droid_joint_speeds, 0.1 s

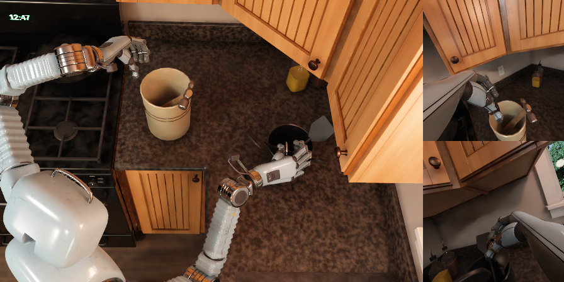R joints 40 12 -6 100 -19 -57 90, 716 -145 260, 72 53 -44, 67 -70 25, 32, tips 16 65 127, 25 113 127, 6 113 127, -11 114 122, -28 116 106. L joints 72 91 -25 114 -103 88 -100, 511 288 433, 19 -37 -91, -89 -46 0, 45, tips 16 -58 127, 25 -120 127, 6 -120 128, -11 -120 122, -28 -124 106. Torso joints 456. Camera 38 -426 1413, 39 34 -86, 70 -71 4

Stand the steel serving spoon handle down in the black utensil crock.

[0.02, 0.08, 0.08, 0.26, 0.18, -0.24, -0.16, 0.51, 0.000, -0.070, 0.005, 0.000, 0.070, 0.000, 0.000, 0.069, 0.000, 0.000, 0.070, 0.000, 0.000, 0.069, 0.000, 0.00, 0.00, 0.00, 0.01, 0.00, 0.01, 0.01, 0.58, 0.000, 0.000, 0.000, 0.000, 0.000, 0.000, 0.000, 0.000, 0.000, 0.000, 0.000, 0.000, 0.000, 0.000, 0.000, 0.000]
